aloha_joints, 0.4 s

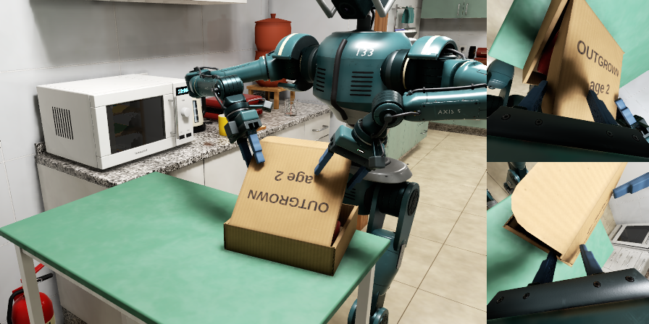R joints 72 48 -76 119 86 -63 -96, 409 -62 190, 10 54 -83, 26 80 55, 45. L joints 88 66 -97 129 101 -55 95, 346 135 184, 0 -54 -84, 62 -66 42, 76. Torso joints 487. Base. Camera 1154 627 528, -68 -66 -32, -70 71 0
[1.537, 1.149, -1.696, 2.243, 1.769, -0.964, 1.654, 0.69, 1.250, 0.837, -1.330, 2.073, 1.501, -1.097, -1.674, 0.41, 0.487, 0.000, 0.000, 0.000]

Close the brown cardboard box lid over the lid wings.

[1.498, 1.164, -1.717, 2.276, 1.700, -0.908, 1.634, 0.69, 1.195, 0.884, -1.339, 2.123, 1.443, -1.016, -1.710, 0.41, 0.487, 0.000, 0.000, 0.000]
